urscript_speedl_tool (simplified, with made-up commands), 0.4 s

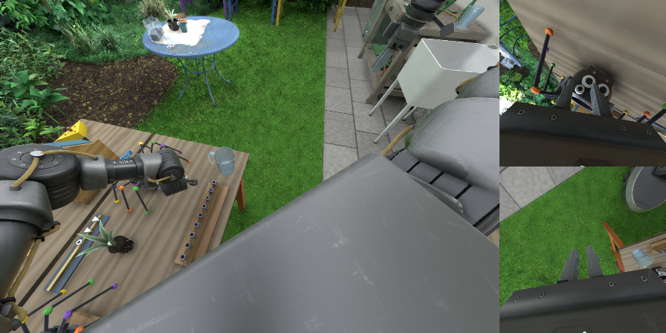R 428 291 586, -12 99 6, -45 0 -89, 16. L -356 629 362, -50 67 54, -39 38 -84, 31. Base. Camera 717, 0 84 54, 100 0 0

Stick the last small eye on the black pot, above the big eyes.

right: speedl(in_tool([0.000, 0.000, 0.000, 0.00, 0.00, 0.00]), a=5)
right: rq_move(218)
left: speedl(in_tool([-0.055, 0.053, -0.084, -0.09, 0.34, -0.49]), a=5)
left: rq_move(190)
set_base([0.000, 0.000, 0.000])
